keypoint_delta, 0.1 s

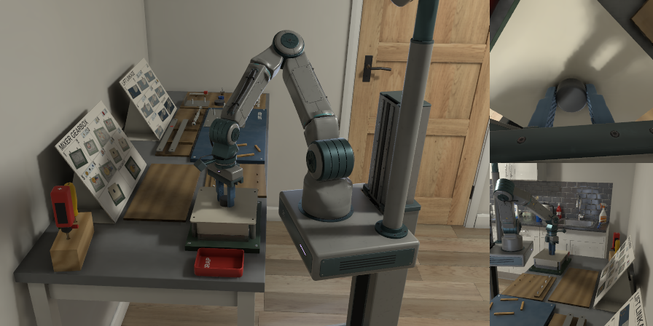R -53 745 1284, 1 100 1, -67 0 74, 37. Base. Camera 842, 0 44 90, 100 -1 0

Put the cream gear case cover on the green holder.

R500501500509500490491500510 B500500500
